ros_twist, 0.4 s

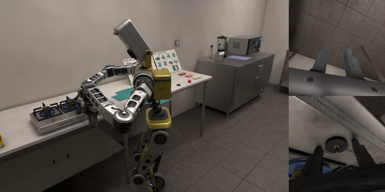R 528 -54 75, 40 0 -92, 1 100 0, 58. L 331 300 163, 0 0 -100, -77 63 0, 30. Base. Camera 48 1255 702, 0 -93 -37, -100 1 -3

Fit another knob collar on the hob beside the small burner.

right_twist: {linear: {x: -0.008, y: -0.013, z: 0.056}, angular: {x: 0.00, y: 0.00, z: -0.02}}
right_gripper: {position: 0.058}
left_twist: {linear: {x: 0.000, y: 0.000, z: 0.000}, angular: {x: 0.00, y: 0.00, z: 0.00}}
left_gripper: {position: 0.030}
cmd_vel: {linear: {x: 0.000, y: 0.000}, angular: {z: 0.000}}
